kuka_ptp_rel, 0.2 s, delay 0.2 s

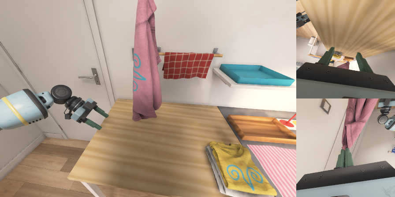R joints 138 11 -53 72 83 -69 -18, 546 61 671, 57 74 -36, -77 33 -54, 2. L joints 97 64 -77 89 125 -70 -72, 520 290 167, 3 -70 -71, 100 3 1, 69. Torso joints 436. Base. Head 8 35. Camera 185 12 564, 81 11 -57, 14 -99 0

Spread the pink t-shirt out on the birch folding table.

R: PTP_REL {A1 -0.86, A2 -0.10, A3 1.49, A4 -0.83, A5 1.93, A6 0.32, A7 -3.35}
R: GRIP(0.0)
L: PTP_REL {A1 -1.31, A2 -1.45, A3 0.74, A4 -2.67, A5 2.21, A6 -0.39, A7 -2.55}
